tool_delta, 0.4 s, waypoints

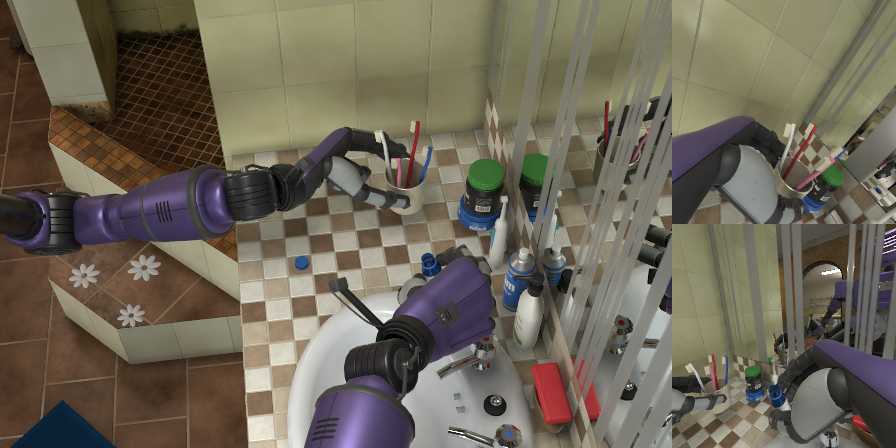R 125 1396 972, -7 71 70, 90 -25 35, 28, tips 26 54 217, 41 107 219, 11 108 219, -17 75 98, -39 73 89. L 76 1469 1256, 88 47 -7, -6 -2 -100, 70, tips 26 -32 218, 41 -129 219, 11 -127 219, -18 -75 98, -39 -73 89. Camera 2458, -3 79 62, 100 4 0

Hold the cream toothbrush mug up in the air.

R552536546483488482485t501516496i499493498m500492497r500500500l501499500 L490561467477499512485t501481497i499510498m499508498r500500500l501500500
